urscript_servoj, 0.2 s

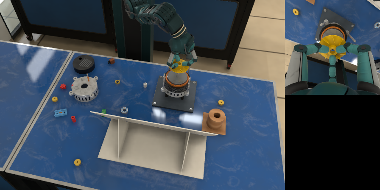R joints -40 25 97 28 -91 142, 409 342 199, 1 2 -100, -7 -100 -2, 22, tips 0 -19 136, 16 9 136, -17 10 136. Torso joints 776. Base. Camera 1214 387 981, -61 -16 -78, -24 97 -1
servoj([-0.6902, 0.4448, 1.6913, 0.4962, -1.5894, 2.4756])
rq_move(218)
set_thumb([0.000, -0.019, 0.136])
set_index([0.016, 0.009, 0.136])
set_middle([-0.017, 0.010, 0.136])
set_torso([0.776])
set_base([0.000, 0.000, 0.0000])

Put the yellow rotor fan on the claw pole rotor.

servoj([-0.6901, 0.4413, 1.6827, 0.4966, -1.5800, 2.4708])
rq_move(243)
set_thumb([0.000, -0.014, 0.132])
set_index([0.009, 0.008, 0.132])
set_middle([-0.010, 0.008, 0.132])
set_base([0.000, 0.000, -0.0001])
